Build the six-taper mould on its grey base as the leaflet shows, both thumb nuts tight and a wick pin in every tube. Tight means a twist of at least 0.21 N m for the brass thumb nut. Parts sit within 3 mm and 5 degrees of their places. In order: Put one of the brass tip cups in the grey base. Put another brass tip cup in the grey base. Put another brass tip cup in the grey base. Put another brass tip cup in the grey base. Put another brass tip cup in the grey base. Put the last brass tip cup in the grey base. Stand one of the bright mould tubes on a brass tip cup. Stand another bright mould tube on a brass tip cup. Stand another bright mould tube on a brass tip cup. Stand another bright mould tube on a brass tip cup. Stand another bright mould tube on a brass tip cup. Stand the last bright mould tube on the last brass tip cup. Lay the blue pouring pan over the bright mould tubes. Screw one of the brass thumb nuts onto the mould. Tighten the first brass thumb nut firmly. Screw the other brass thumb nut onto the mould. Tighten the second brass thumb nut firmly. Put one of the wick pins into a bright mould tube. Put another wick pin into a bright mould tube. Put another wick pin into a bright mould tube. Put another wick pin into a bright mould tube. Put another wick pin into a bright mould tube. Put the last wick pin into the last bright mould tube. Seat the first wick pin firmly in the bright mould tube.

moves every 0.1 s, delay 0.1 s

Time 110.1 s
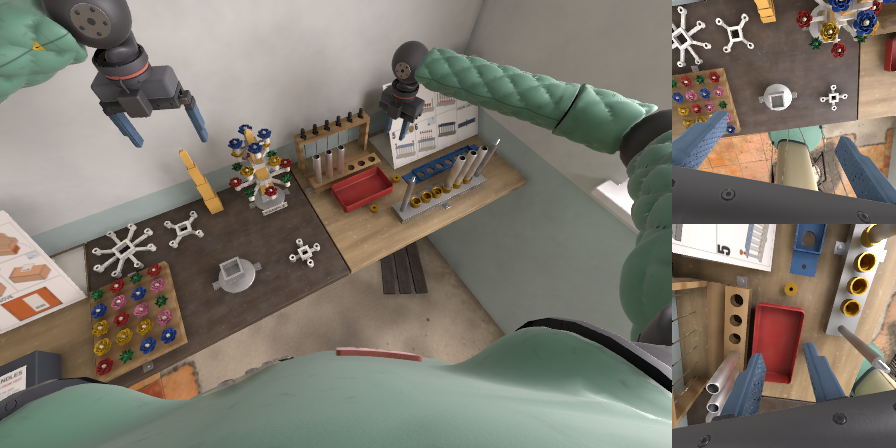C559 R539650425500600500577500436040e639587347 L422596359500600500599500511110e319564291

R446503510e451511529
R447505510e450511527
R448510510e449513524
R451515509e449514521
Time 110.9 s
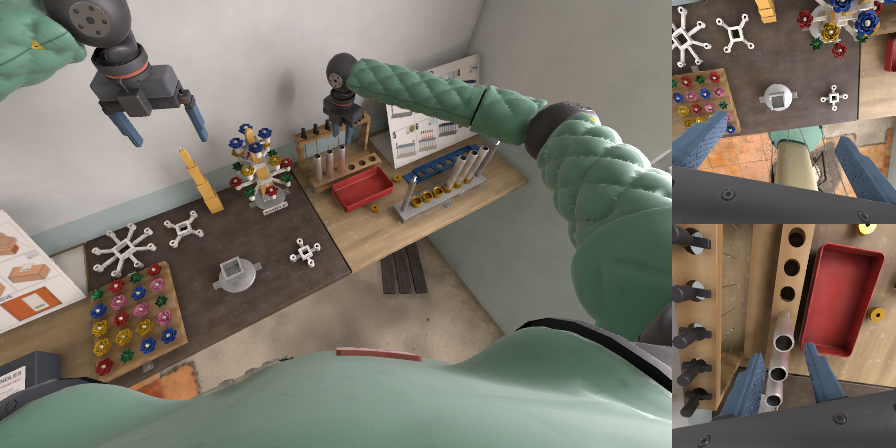C559 R505664432500600500577500436040e610596360 L423596359500600500599500511110e320564291

R502507499
hold
hold
hold
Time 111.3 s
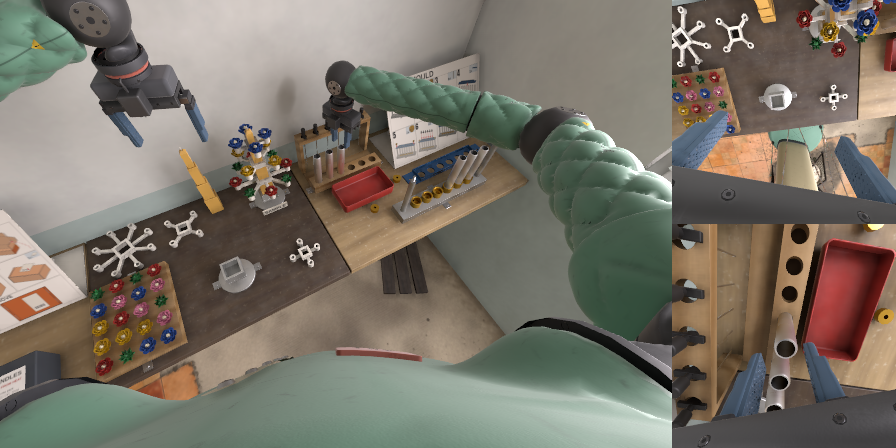C559 R504666433500600500577500436040e609597360 L423596359500600500599500511110e319564291

hold
hold
R503498499
R505498498
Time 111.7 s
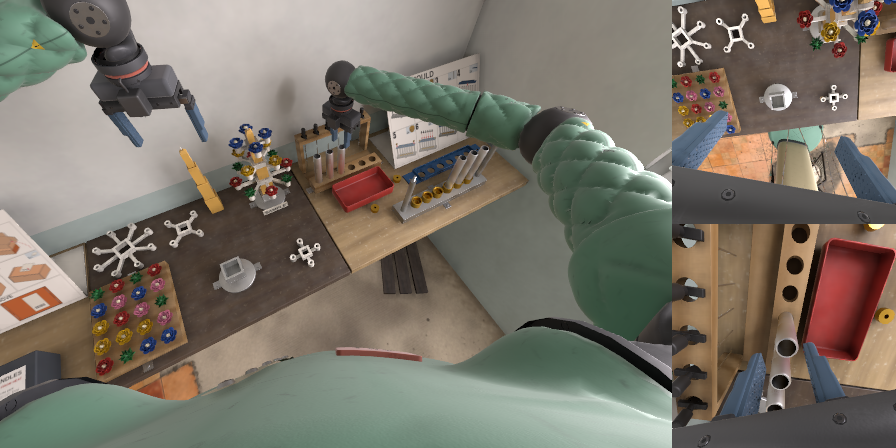C559 R505666433500600500577500436040e609597360 L423596359500600500599500511110e320564291

R504499498
hold
hold
R500505499
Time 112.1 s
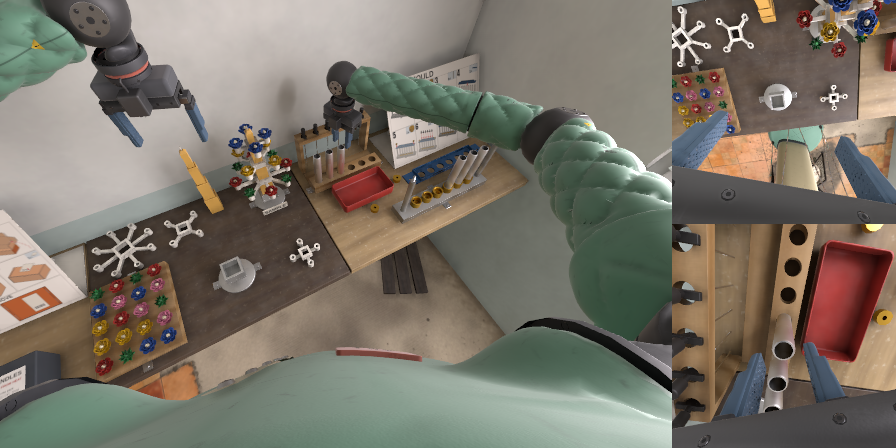C559 R505666433500600500577500436040e610597360 L423596359500600500599500511110e319564291

R500512499
R501519499
R501522499
R501519498
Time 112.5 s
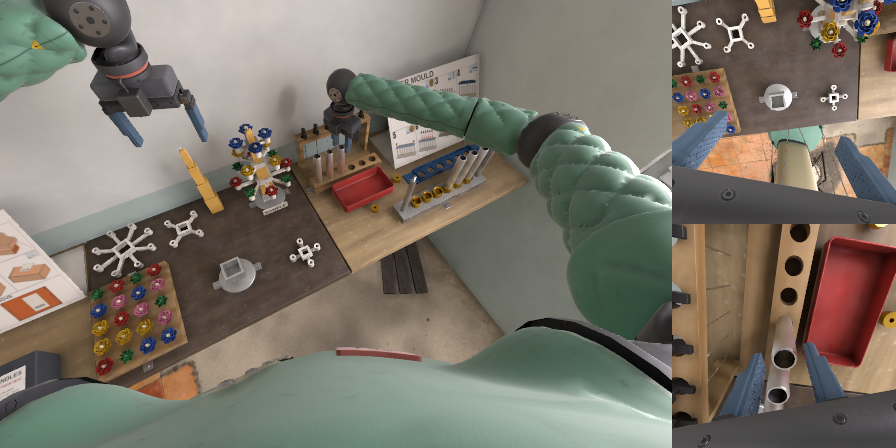C559 R505673433500600500577500436040e608601359 L423596359500600500599500511110e319564291

R501512498e490505501
R501504499e491501503
hold
R501499499
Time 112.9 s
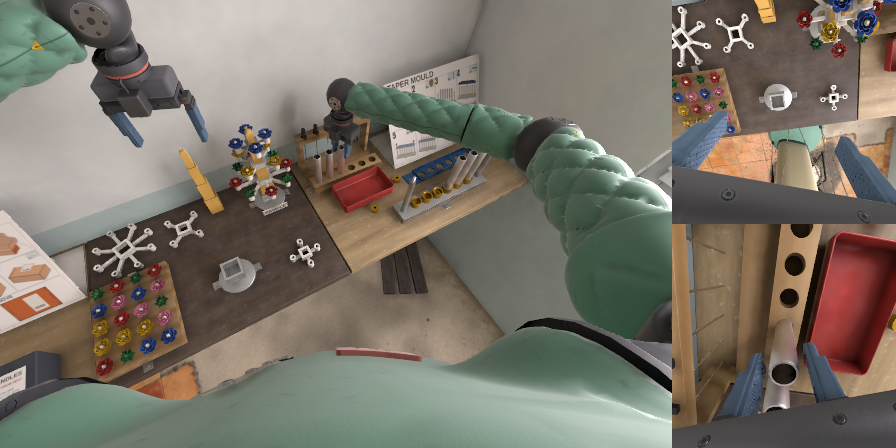C559 R505677432500600500577500436040e608602359 L423596359500600500599500511110e319564291

R501498500500500501460
hold
hold
hold
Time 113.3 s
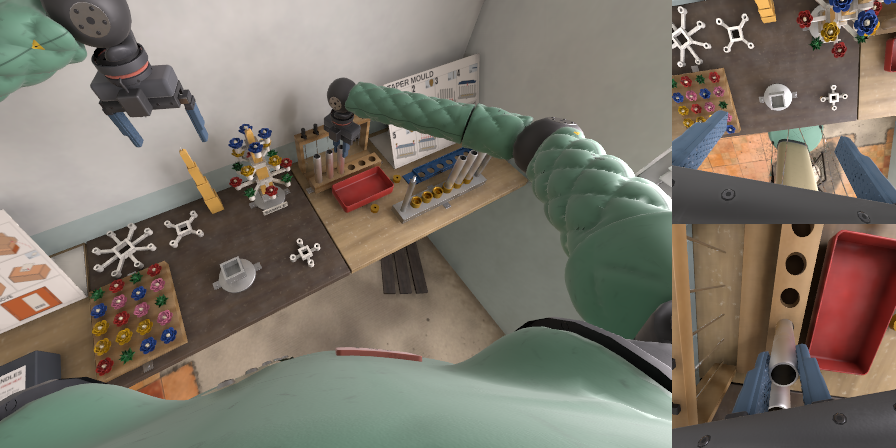C559 R505677433499600500577501436025e608602359 L423596359500600500599500511110e319564291

R501497499
R501491498
R501482498
R502470499
R506460498
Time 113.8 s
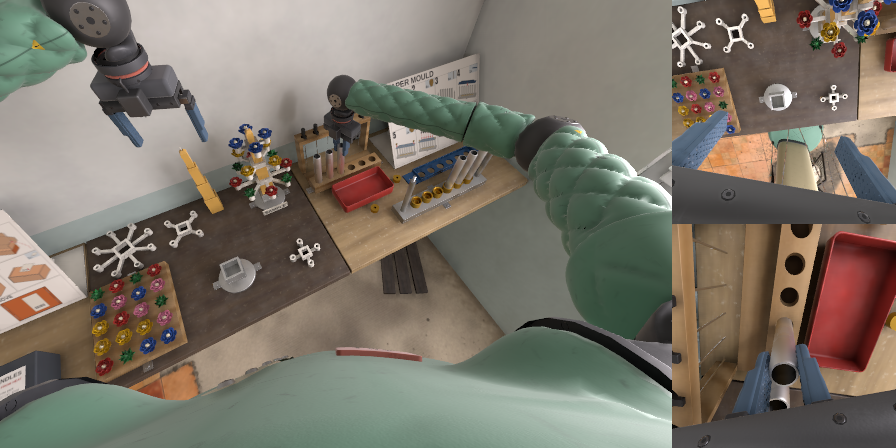C559 R505673432499600500577501436025e609600359 L423596359500600500599500511110e319564291

R518459495e512483502
R531464492e523482497
R542472489500500500500
R549480487
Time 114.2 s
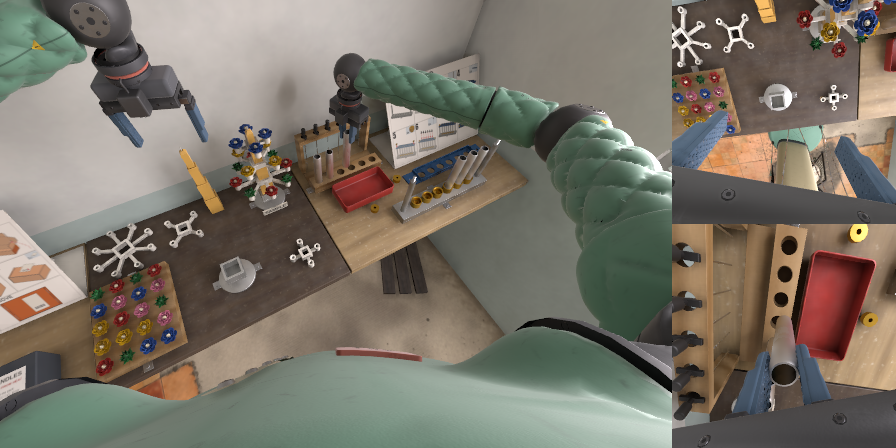C559 R516656430500600501577501436025e622592356 L423596359500600500599500511110e320564291

R552486486
R552490486e535491481
R552492485e534492479
R553493484e535491477
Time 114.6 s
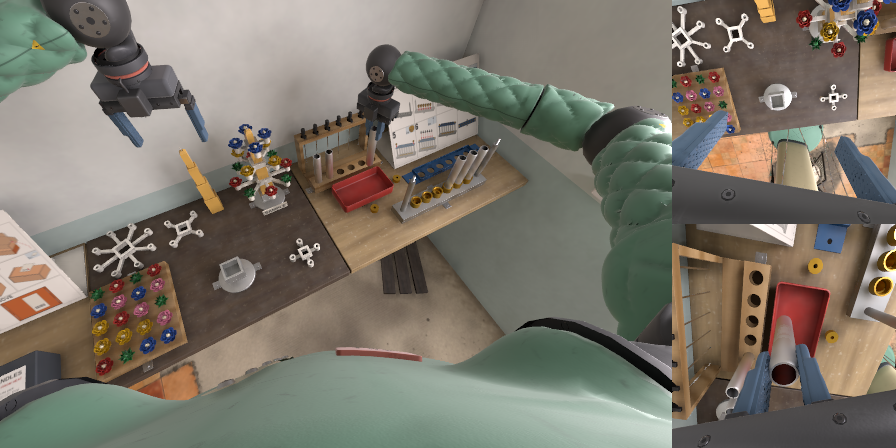C559 R534652425500600501577501436025e639588346 L422596359500600500599500511110e319564291

R552495484e533491476
R552496484
R553496483
R553497483
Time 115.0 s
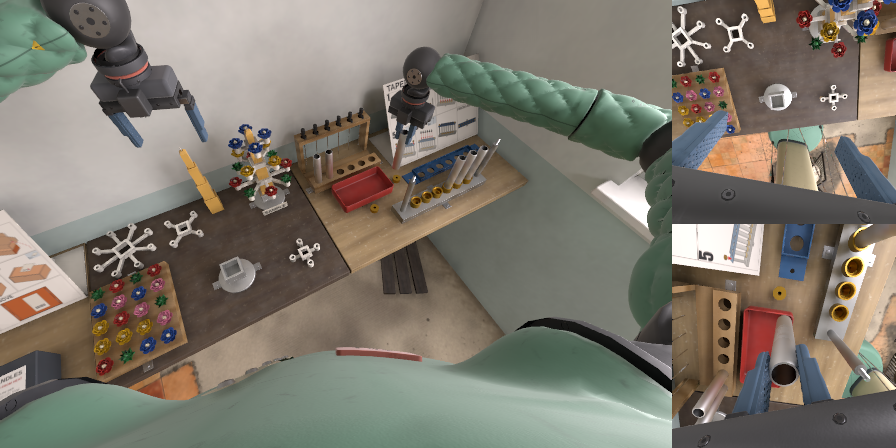C559 R556651418499600501577501436025e655584333 L422596359500600500599500511110e319564291

R551499483
R550503483e525491473
R546509483e521491476
R543516485
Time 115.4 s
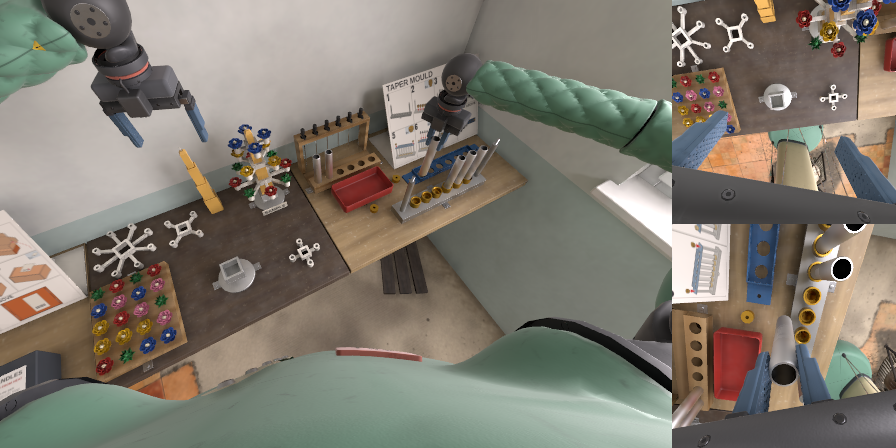C559 R578652412499600501577501436025e668579320 L422596359500600500599500511110e318565291

R529524489
R515527494
R505522497
R500514498
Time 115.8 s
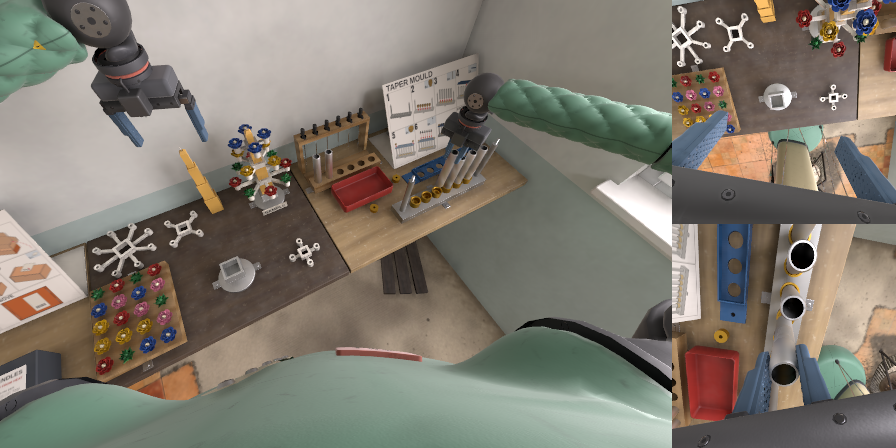C559 R588662408499600500577501436025e670580315 L422596360500600500599500511110e318565292

R498505499
hold
R499498498
hold
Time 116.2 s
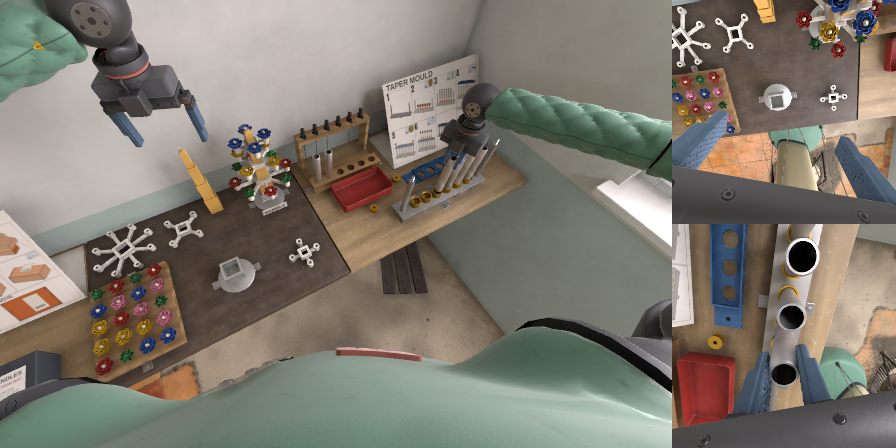C559 R589665408500600500577501436025e671581314 L422596359500600500599500511110e318564291

hold
hold
hold
R497498499
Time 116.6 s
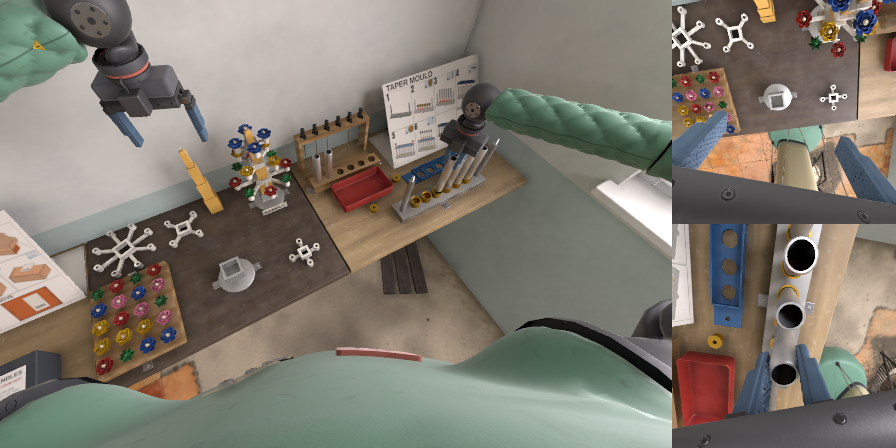C559 R588665408500600500577501436025e670581314 L422596359500600500599500511110e318565291

hold
hold
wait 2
R501500498
R501502498
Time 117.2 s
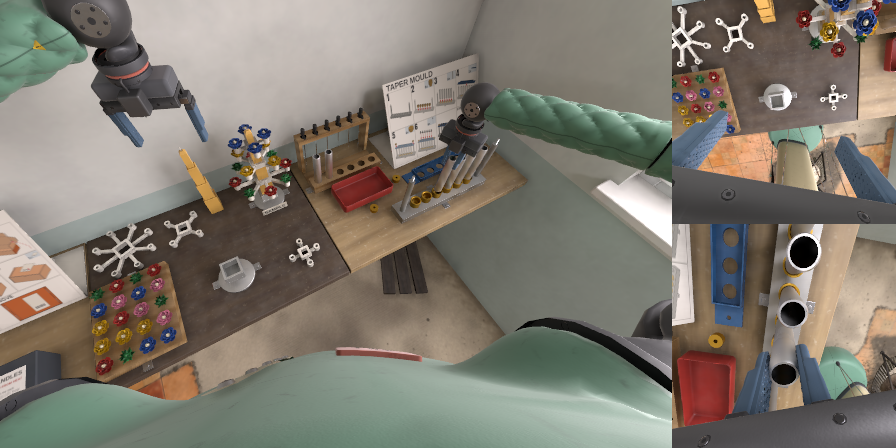C559 R588665408499600501577501436025e670581314 L422596359500600500599500511110e318564291

R500503499
R499503499
R499503499
R500503499
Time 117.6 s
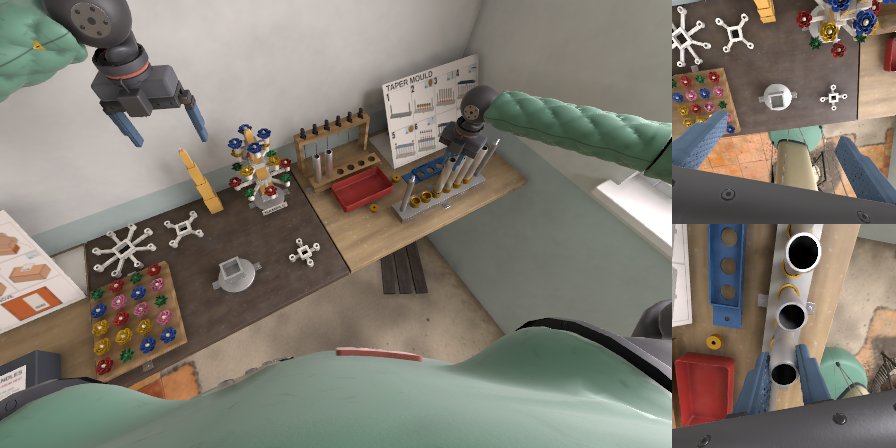C559 R588667408499600500577501436025e670582314 L422596359500600500599500511110e318565291

R500503499
R500503499
R499503499
R499502499
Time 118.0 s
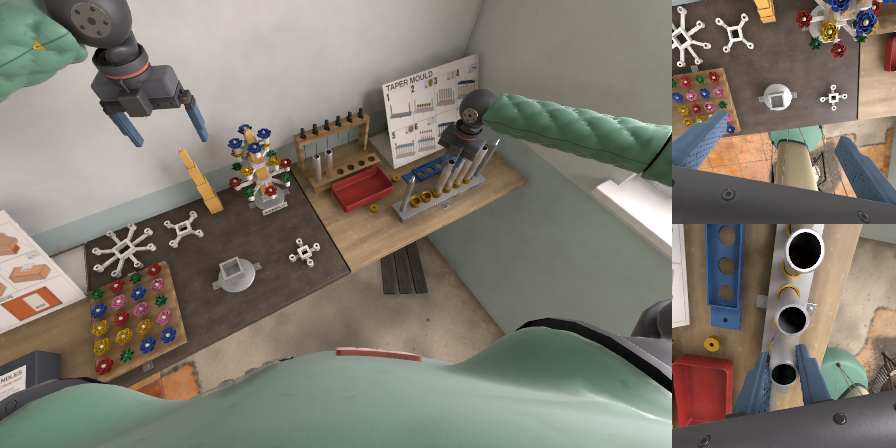C559 R588669408499600500577501436025e670583315 L422596359500600500599500511110e318565291

R500503498
R500503498
R499498499
R500498499
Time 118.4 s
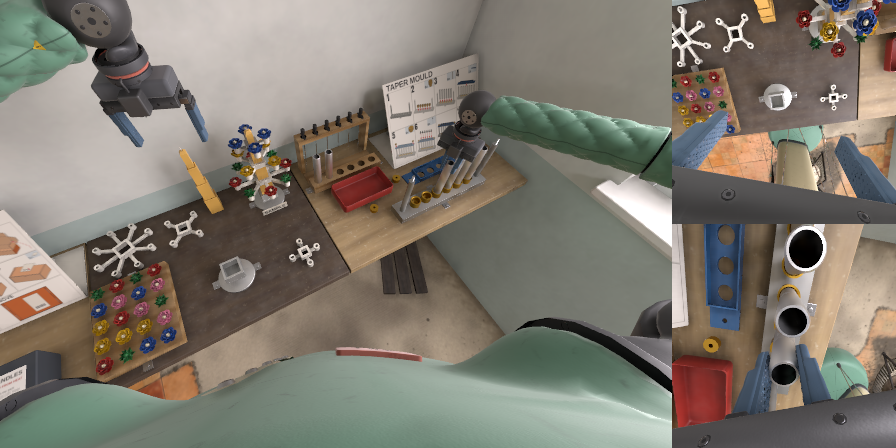C559 R588670408500600501577501436025e670583315 L422596360500600500599500511110e319565292

hold
hold
hold
hold
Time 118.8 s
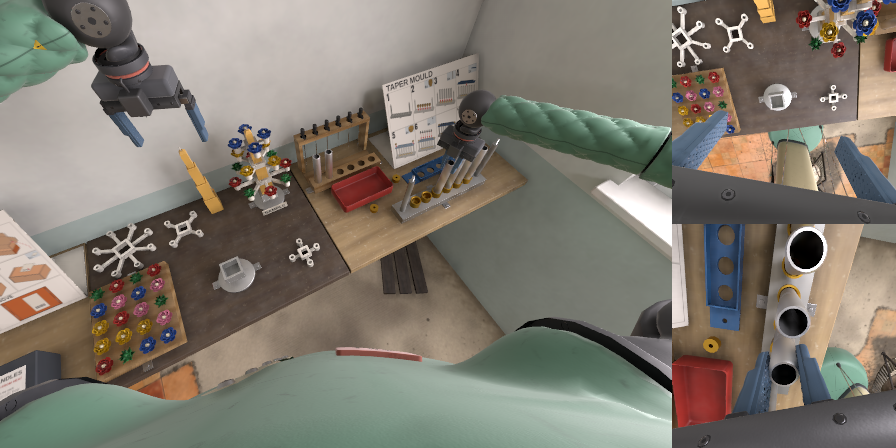C559 R588670408499600500577501436025e670583314 L422596359500600500599500511110e318564291

R499498498500500500515
hold
hold
R500498499
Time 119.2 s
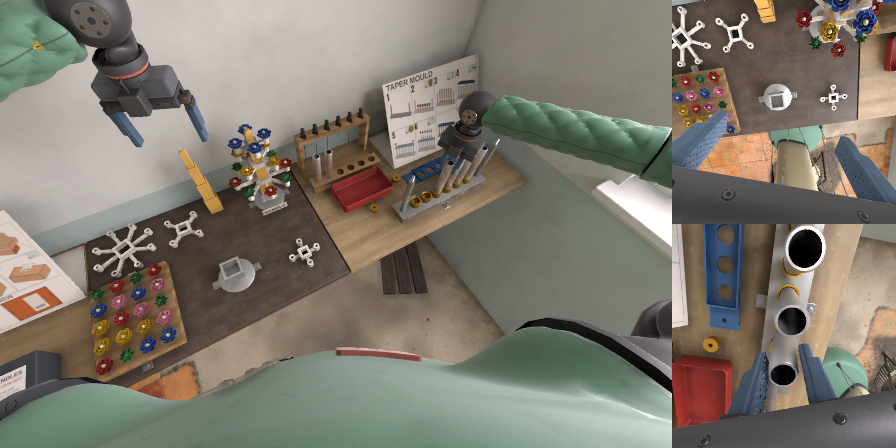C559 R588670408499600500577501436040e670583315 L422596359500600500599500511110e318564291

hold
R500492499
R499484499
R498472499
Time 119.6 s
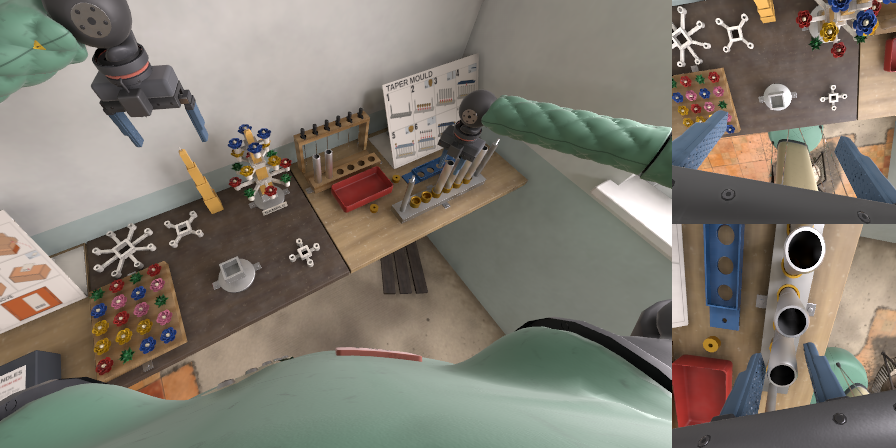C559 R588668408499600500577501436040e670582314 L422596359500600500599500511110e318564291

R495463499
R483461503
R467469507
R454480510e473507535
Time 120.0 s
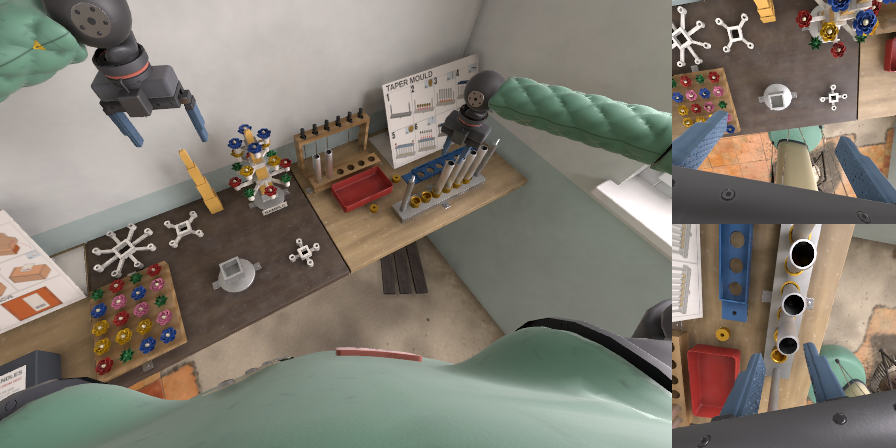C559 R584654409499600501577501436040e668580318 L422596359500600500599500511110e318565292

R447487511
R445493512
R445497510
R445498510
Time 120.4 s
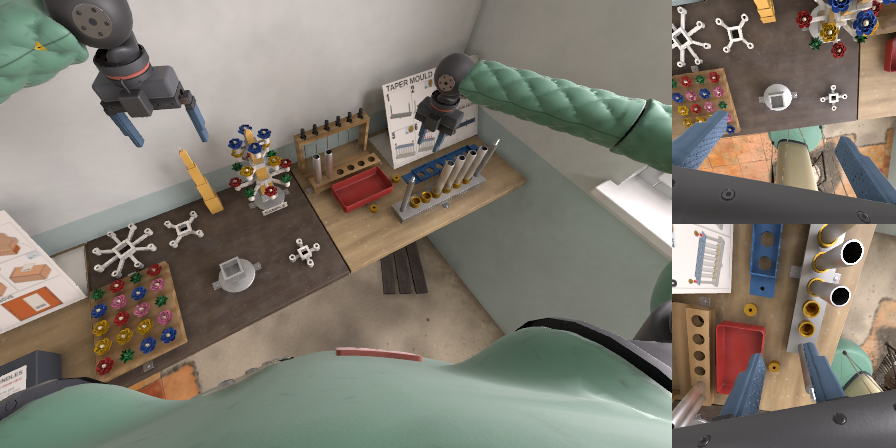C559 R559650415499600500577500436040e656585332 L422596359500600500599500511110e319565291

R445499510e457513537
R444500510e454511537
R445500510e453511535
R444500510e451511533
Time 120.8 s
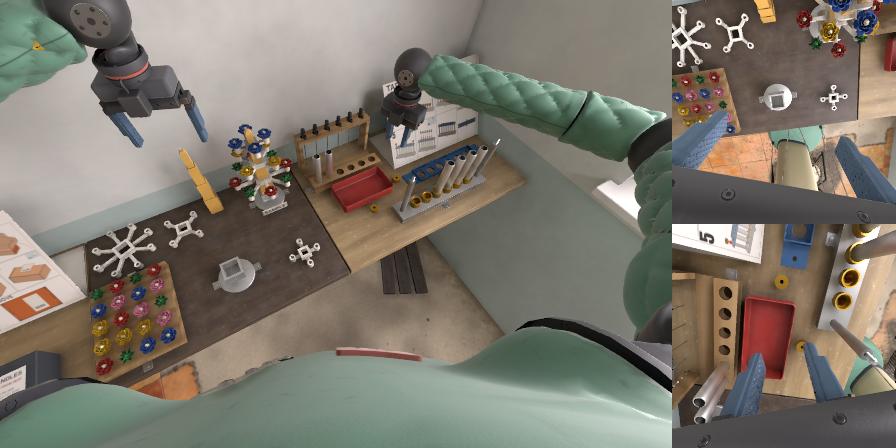C559 R539651419500600500577500436040e640589345 L422596359500600500599500511110e319564291

R444501509
R445502509
R447505509
R448509508
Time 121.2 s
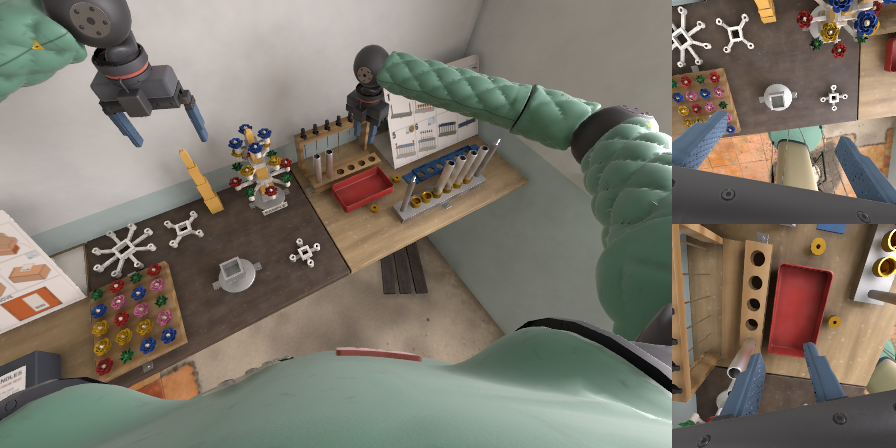C559 R516652423500600500577500436040e621593356 L422596359500600500599500511110e319564291

R450514507500500500500e447510521
R461520505
R475526504
R489525501501500500500
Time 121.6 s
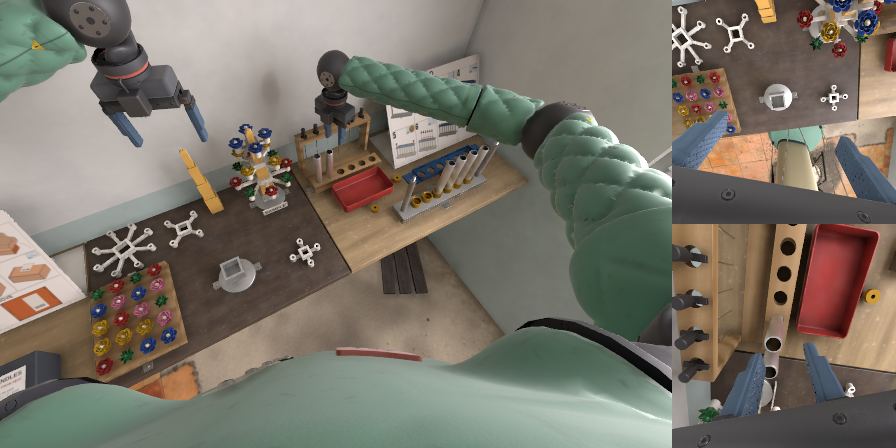C559 R497659427500600499577499436040e605597362 L423596359500600500599500511110e320564291

R498517500
R501508499
hold
hold
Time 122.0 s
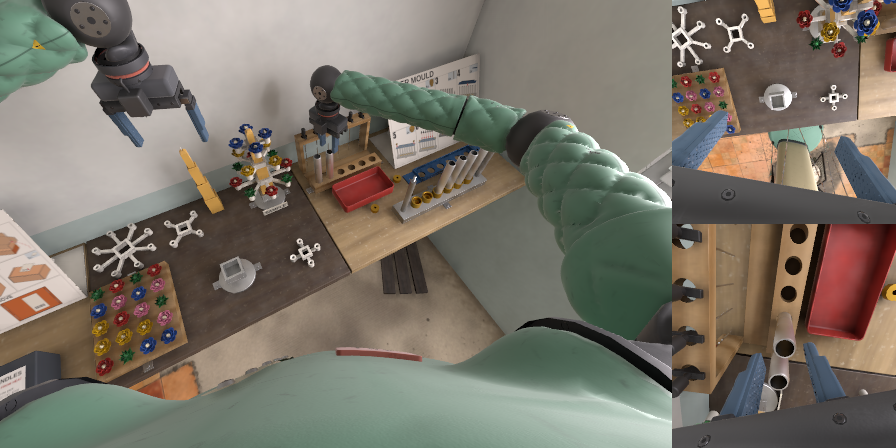C559 R495666427500600500577500436040e604600361 L423596359500600500599500511110e320564291

hold
hold
hold
R502499499
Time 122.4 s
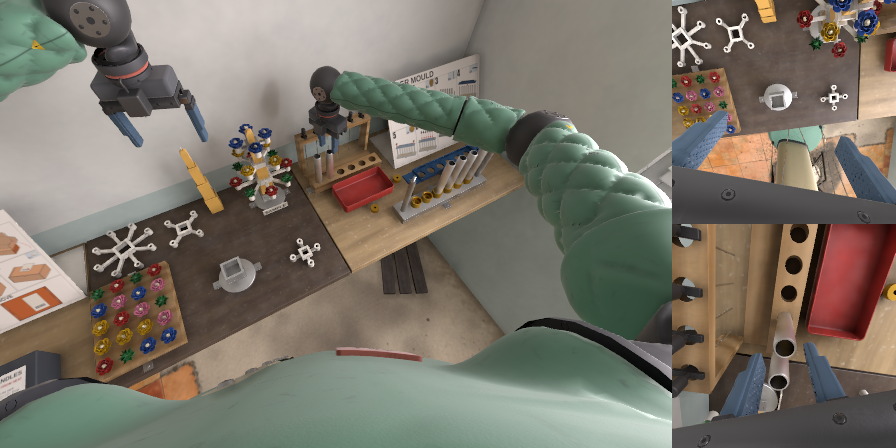C559 R495666427500600500577500436040e604600361 L423596359500600500599500511110e320564291

R504499499
hold
hold
R501498499
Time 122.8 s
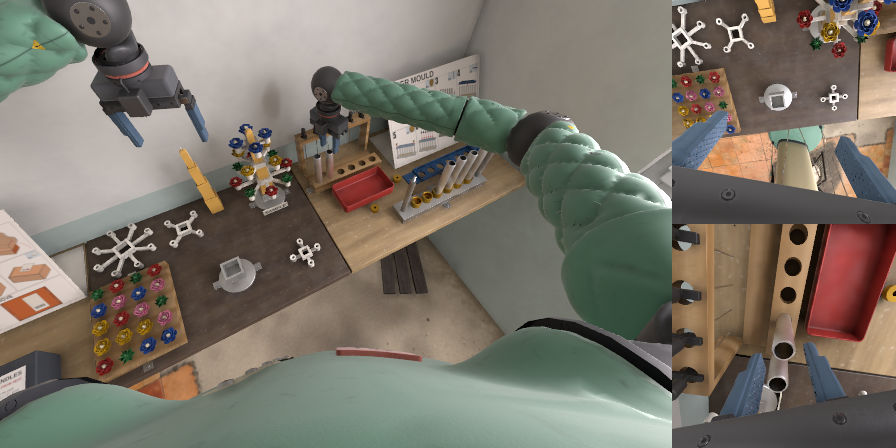C559 R496666427500600500577500436040e604600361 L423596359500600500599500511110e319564291

hold
R501499499
R501504499
R500511499
R500518498
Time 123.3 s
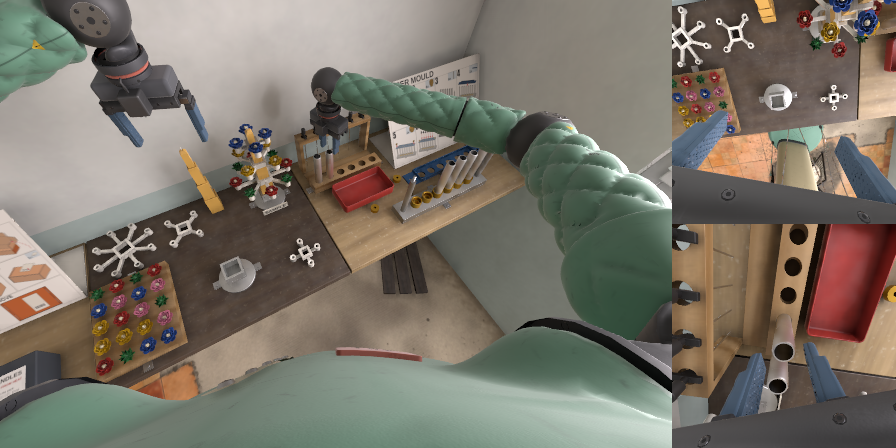C559 R495669427500600500577500436040e604601361 L423596359500600500599500511110e320564291

R501522498e488509500
R502518499
R502511500
R501506499
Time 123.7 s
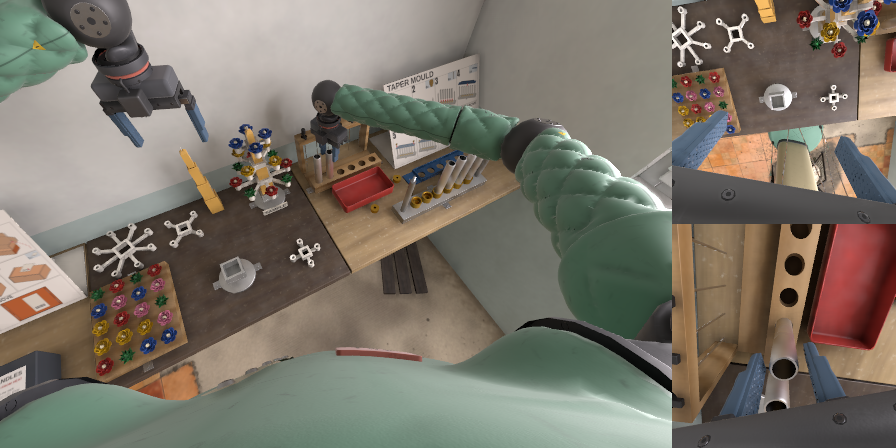C559 R495677427500600500577500436040e602604360 L423596359500600500599500511110e320564291

hold
hold
R501498498500500500460
hold
hold
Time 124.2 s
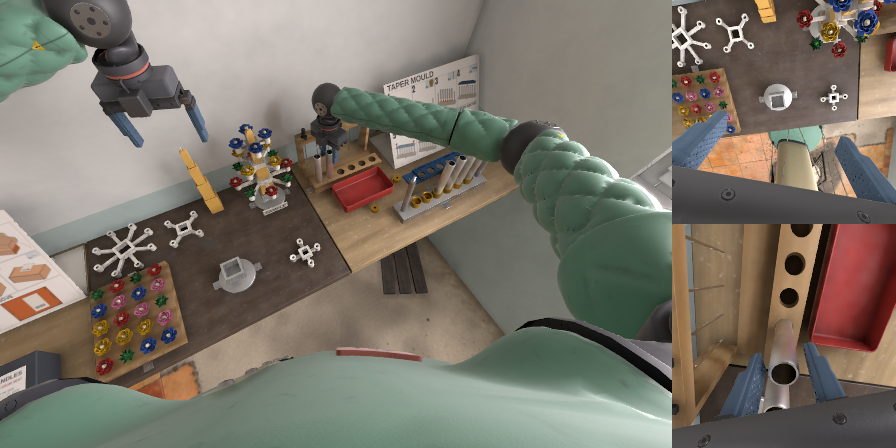C559 R495677427500600500577500436039e602604360 L423596359500600500599500511110e320564291

hold
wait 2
R501497499
R501492499
R502483499
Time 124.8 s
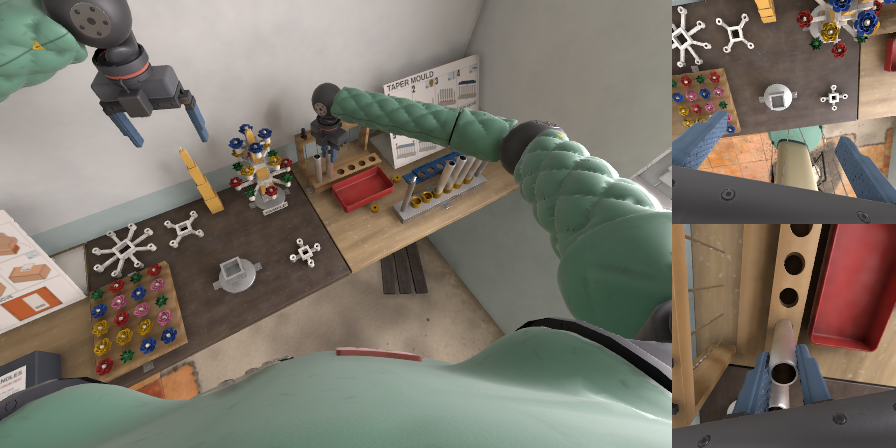C559 R495677427500600500577500436025e602604360 L423596359500600500599500511110e320564291

R502471499
R505461499
R516460495e512483503
R528465491e523484498
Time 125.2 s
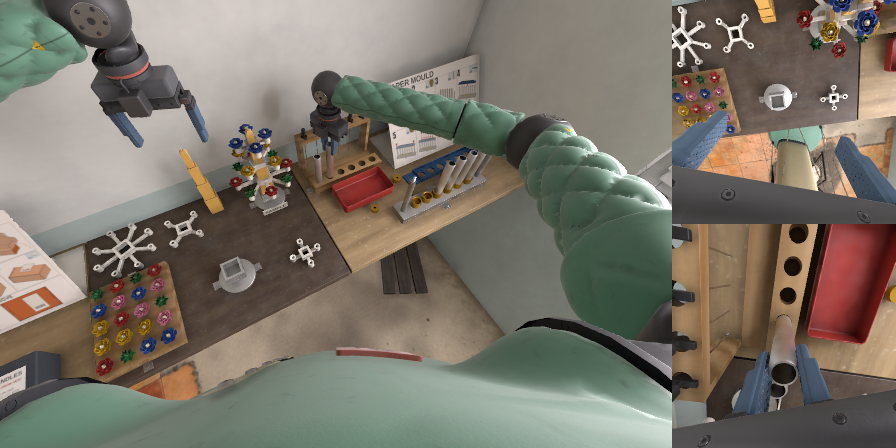C559 R497665427500600500577500436025e607598360 L423596359500600500599500511110e320564291

R541473488e532487492
R548480485e537491486
R552487484e538493483
R552491484e539493480
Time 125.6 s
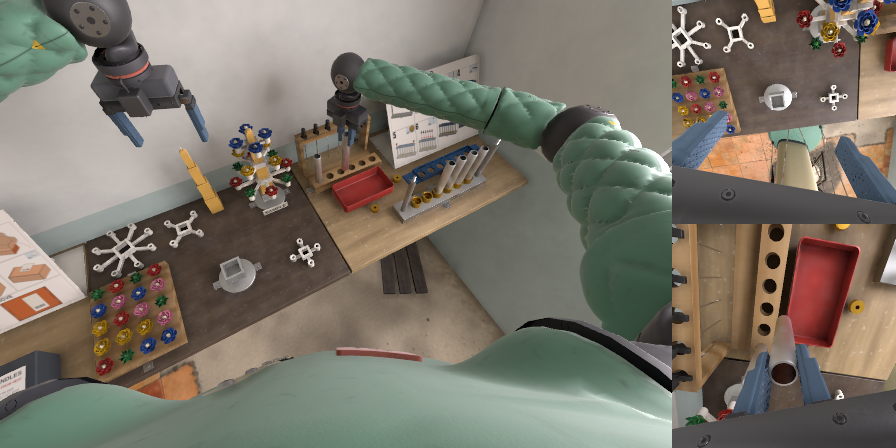C559 R514654422500600501577500436025e625593354 L423596359500600500599500511110e319564291

R552493484e537493479
R553493484e538491477
R552494484
R552495485
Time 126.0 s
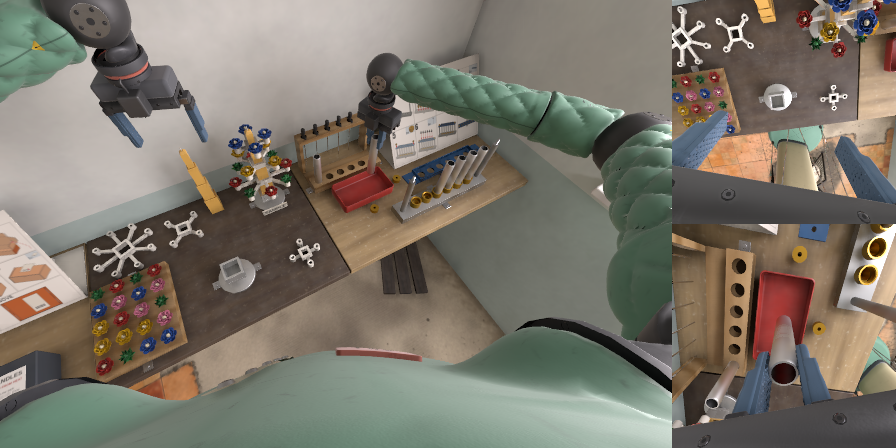C559 R535652415500600500577500436025e643589343 L422596359500600500599500511110e319564291

R552496485
R553496484
R553497484e531488472
R551500484e529487472
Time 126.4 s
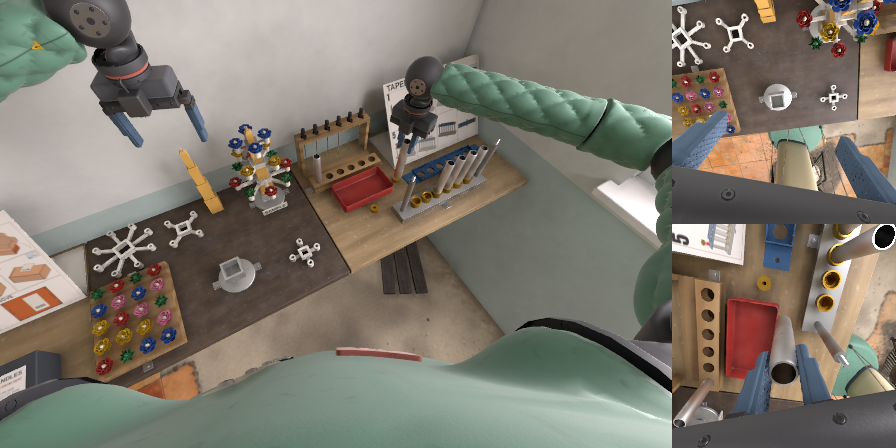C559 R557651409500600500577500436025e659584329 L422596359500600500599500511110e319564291

R547507485
R543514487
R530522491
R517527494
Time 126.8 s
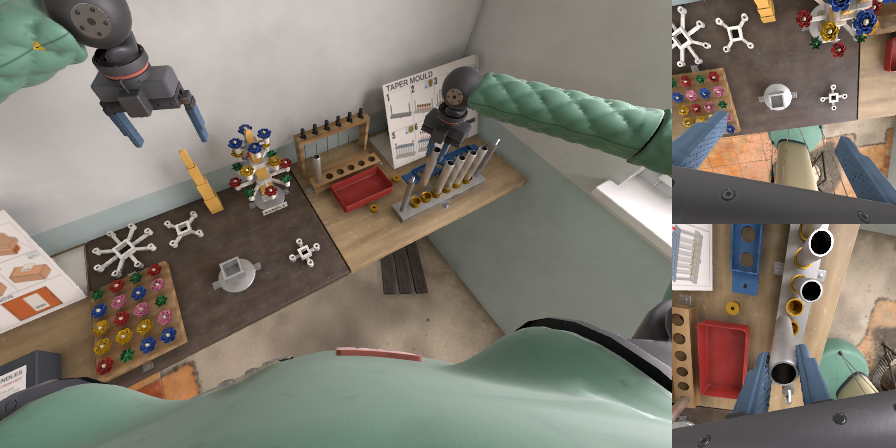C559 R576655404500600500577500436025e668581318 L422596359500600500599500511110e318565291

R506524497
R501514499500500500500
R499506499
hold
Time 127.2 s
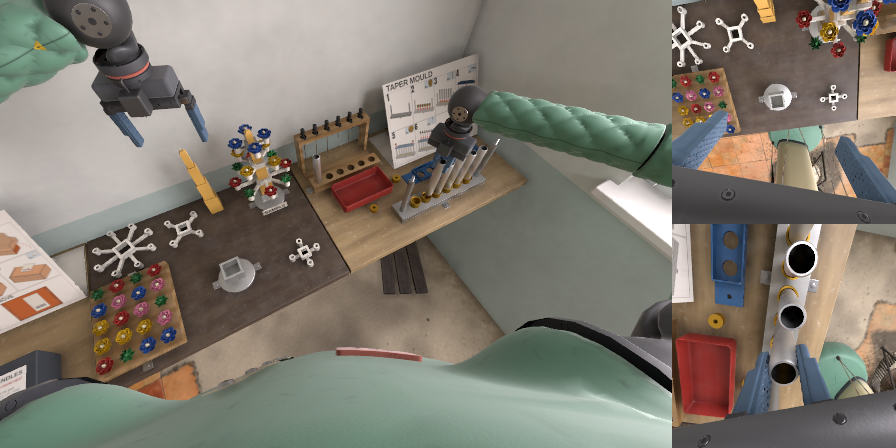C559 R579665403500600500577500436025e668583316 L422596359500600500599500511110e318565291

hold
hold
hold
hold
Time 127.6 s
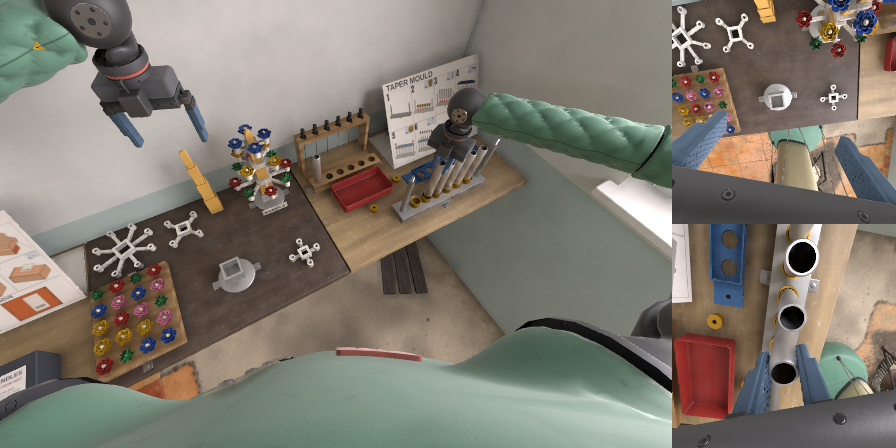C559 R579665403500600500577500436025e668583316 L422596359500600500599500511110e318565291

R498498499
R497498499
hold
hold
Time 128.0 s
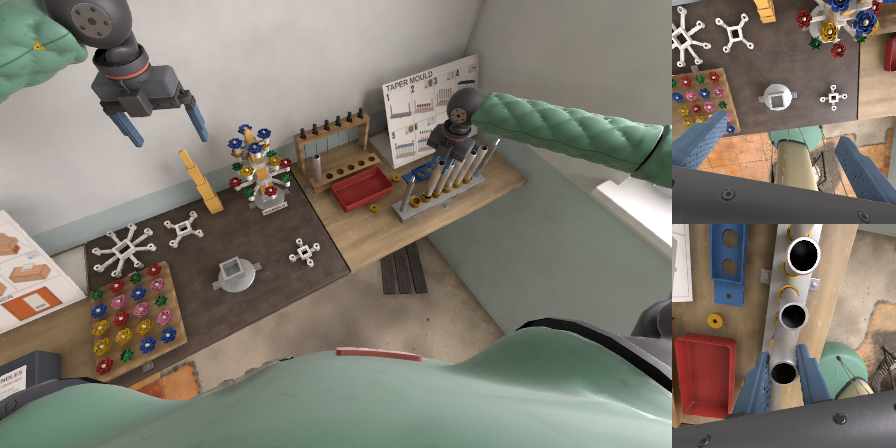C559 R578665403500600500577500436025e668584317 L422596359500600500599500511110e318565291

hold
R500499498
R500501498
R500503498
R500503499
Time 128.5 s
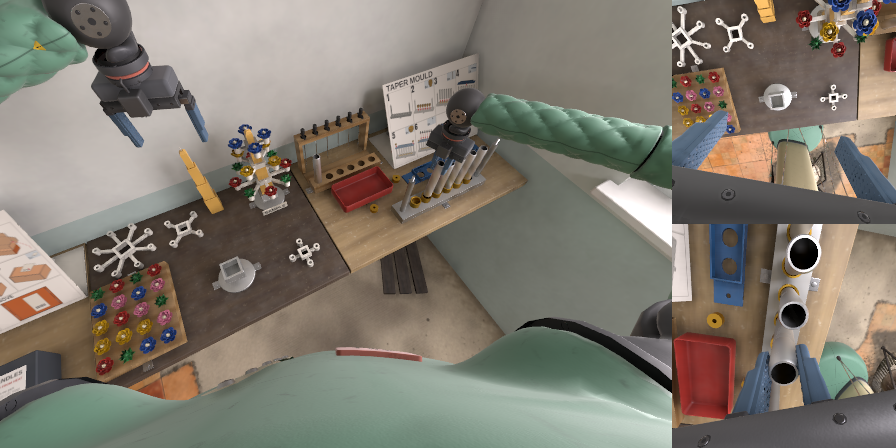C559 R578666403500600500577500436025e668584317 L422596359500600500599500511110e318565291

R500503499
R500503499
R499504498
R499504498
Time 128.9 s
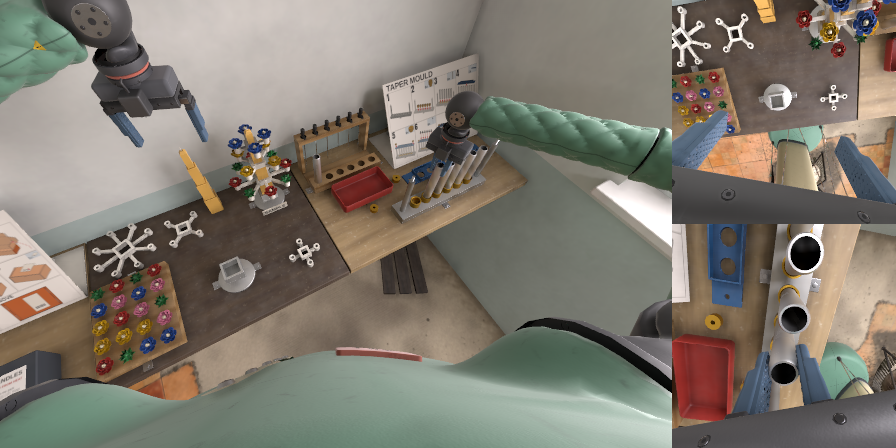C559 R578668403500600500577500436025e668585317 L422596359500600500599500511110e318565291

R500504498
R500503499
R500503499
R500503499e495501507
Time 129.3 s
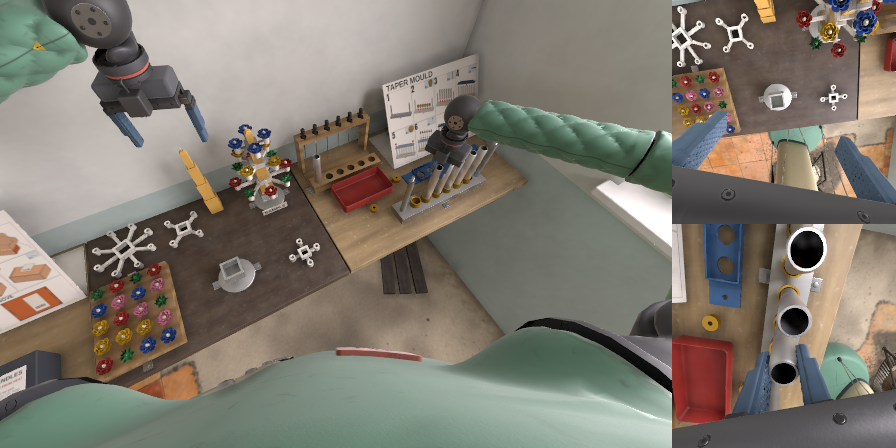C559 R578670403500600500577500436025e667586317 L422596359500600500599500511110e318565291

R500503499
hold
R500498499
hold
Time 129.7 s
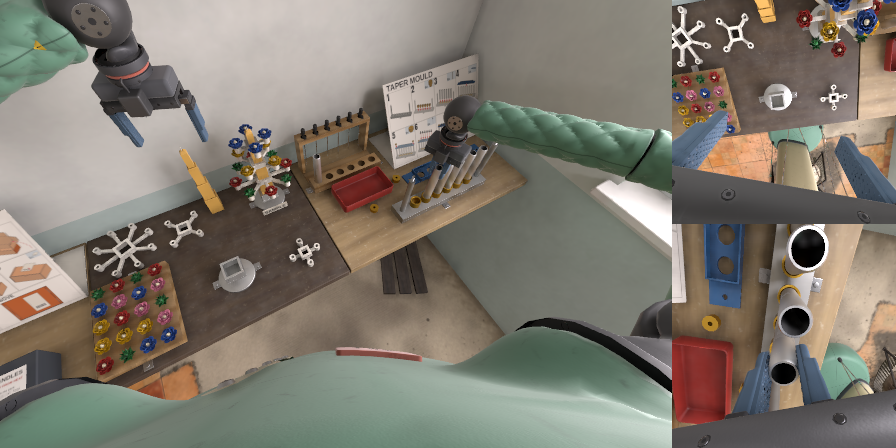C559 R578670403500600500577500436025e668585318 L422596360500600500599500511110e319565292

hold
hold
hold
hold
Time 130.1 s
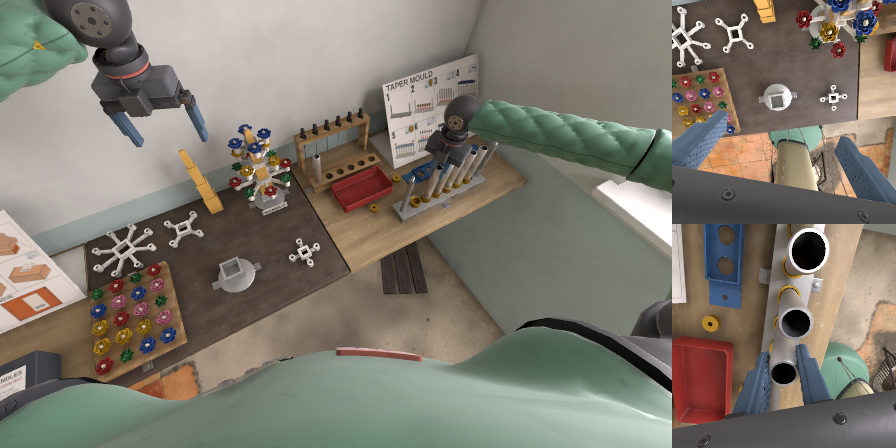C559 R578670403500600500577500436025e667585317 L422596359500600500599500511110e318564291

R499497498500500500515
hold
R500498499
hold
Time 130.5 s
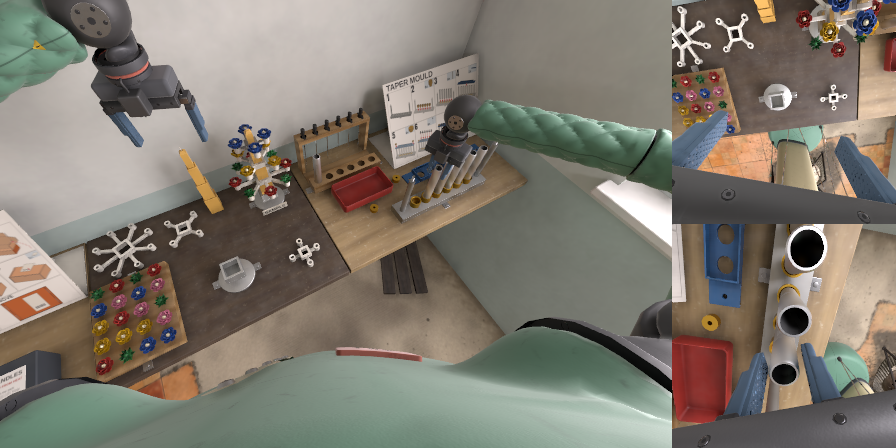C559 R578670403500600500577500436040e668585317 L422596359500600500599500511110e318565291

R500495499
R499487499
R498476499
R497465499500499500500
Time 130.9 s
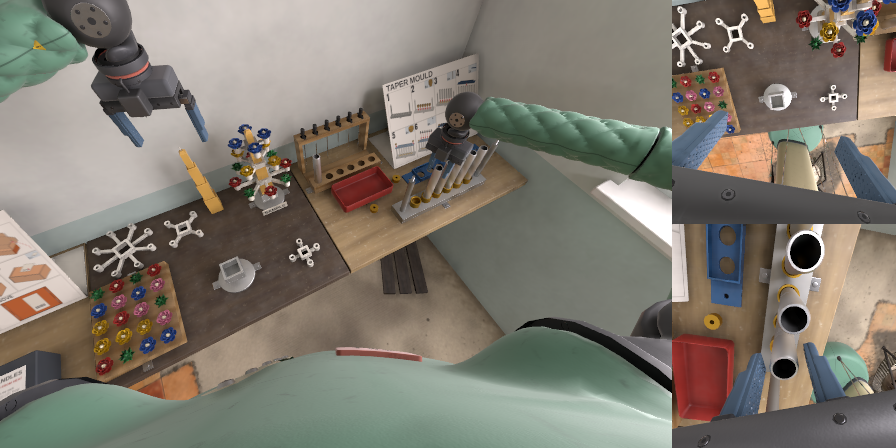C559 R578663403500600500577500436040e668583317 L422596359500600500599500511110e318564291

R488462502500497500500
R473467505500495500500
R458475509500494500500
R449485511500494500500e466510539
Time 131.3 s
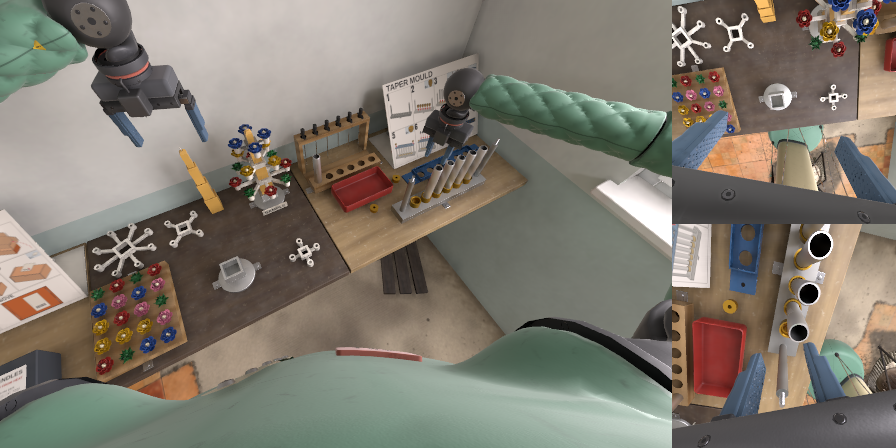C559 R568652405499600500581500441040e664582323 L422596360500600500599500511110e318565292

R445492512500494499500e461512541
R444496511500494499500e459512540
R445498510501495500500
R446499509501495500500
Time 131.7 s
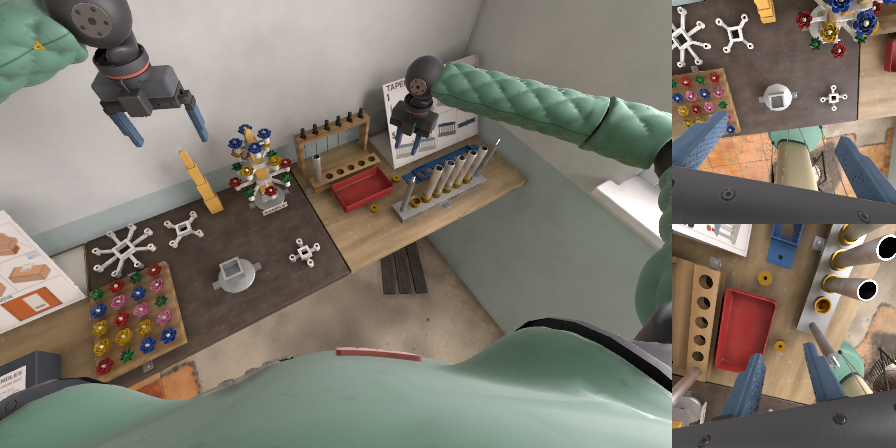C559 R542650411500600500586500448040e650586338 L422596359500600500599500511110e319564291

R446499509500494500500
R446499509500494501500e452510533
R446500510500494501500e452508531
R447501510501494500500e450508529
